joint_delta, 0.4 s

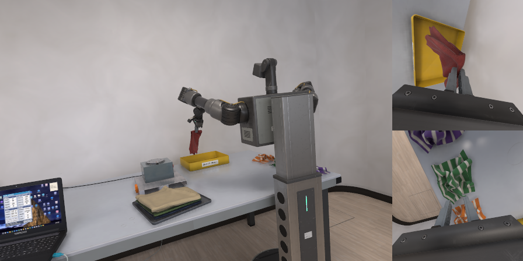R joints 112 44 -120 134 -68 1 -4, 397 -288 192, 0 1 -100, 0 100 1, 30. L joints 116 27 -122 82 -54 -6 60, 735 276 320, 59 4 -81, 80 6 59, 6. Torso joints 760. Base. Camera -1089 790 545, 96 -27 -12, -28 -95 -11

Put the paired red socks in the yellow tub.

L438488494424600425443499 B500500500
